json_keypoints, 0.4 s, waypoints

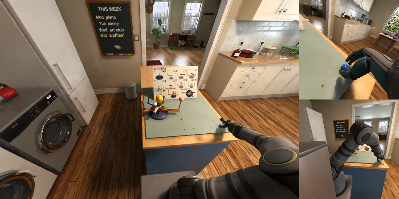R 403 -392 899, 48 12 -87, 39 -91 9, 29, tips 13 20 104, 20 61 105, 5 61 105. Base. Head -5 39. Camera 24 150 1479, 77 -7 -63, -9 -100 0
{"arm": {"points": [345.7, -405.8, 1003.4, 393.5, -369.6, 896.6, 412.6, -414.2, 901.2], "thumb": [13.1, 19.8, 104.0], "index": [19.9, 61.4, 105.1], "middle": [5.5, 60.9, 104.6]}, "base": [0.0, 0.0, 0.000], "head": [-0.086, 0.687]}

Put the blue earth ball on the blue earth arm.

{"arm": {"points": [350.6, -404.7, 990.9, 398.1, -367.3, 884.0, 418.3, -414.4, 888.9], "thumb": [12.2, 17.4, 104.4], "index": [19.8, 61.5, 105.1], "middle": [5.8, 61.5, 105.0]}, "base": [0.1, 0.0, 0.000], "head": [-0.084, 0.687]}
